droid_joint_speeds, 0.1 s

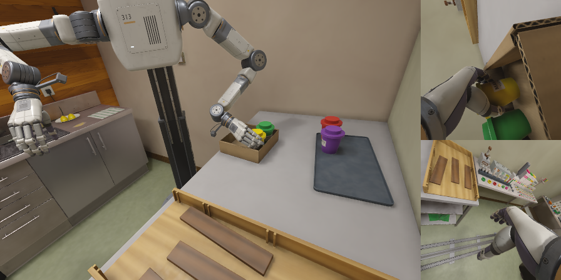R joints 98 86 -124 129 44 -41 49, 431 -319 287, 1 0 -100, 97 26 0, 91, tips 15 -6 125, 21 100 126, 4 99 126, -13 100 122, -28 99 105. L joints -13 50 -58 107 -45 -87 55, 275 393 66, 7 84 -54, -99 10 3, 63, tips 20 -3 125, 22 -82 126, 4 -81 126, -13 -104 122, -28 -103 103. Torso joints 903. Base. Camera 1010 143 512, -88 5 -48, 13 98 -13

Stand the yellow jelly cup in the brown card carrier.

[0.00, 0.00, 0.00, -0.01, 0.01, 0.01, -0.01, 0.06, 0.000, 0.000, 0.000, 0.000, 0.000, 0.000, 0.000, 0.000, 0.000, 0.000, 0.000, 0.000, 0.000, 0.000, 0.000, 0.00, -0.01, 0.00, -0.04, 0.00, 0.03, 0.02, 0.50, 0.007, 0.072, 0.000, 0.003, -0.019, 0.001, -0.003, -0.109, 0.026, 0.000, 0.000, 0.000, 0.000, 0.000, 0.000, 0.000, 0.000, 0.000, 0.00]
